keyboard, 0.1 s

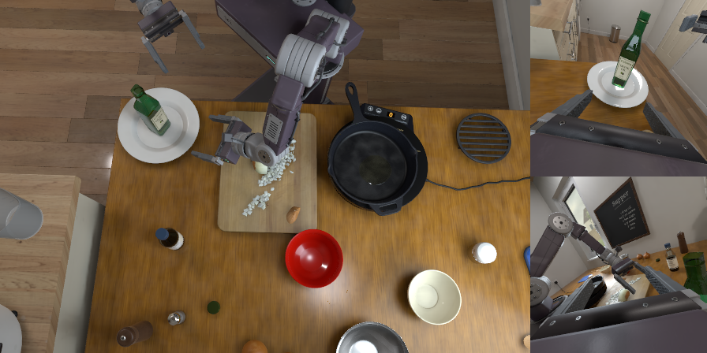R -221 943 612, 53 7 -85, -84 21 -50, 110. L -169 1085 432, -74 56 37, 40 -7 91, 110. Camera 1224, 1 96 27, 100 -1 0

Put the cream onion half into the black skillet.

L> d26 f1 s8 k1 q2 l3
